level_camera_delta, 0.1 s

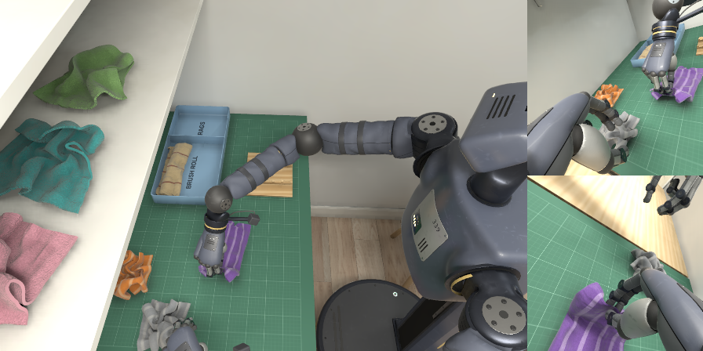R -128 1001 475, 2 100 6, -28 6 -96, 1, tips 16 41 123, 23 57 125, 6 57 124, -10 43 56, -22 42 51. L -155 911 252, 3 94 35, 66 25 -71, 29, tips 15 -25 124, 23 -69 125, 7 -69 125, -10 -40 66, -22 -39 59. Base. Camera 1840, 0 78 63, 100 0 0

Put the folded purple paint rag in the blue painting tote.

R502481511499501500499t500507498i499495498m500496498r500500500l501499501 L500500500500500500501t500500500i500500500m500500500r500500500l500500500 B500500500
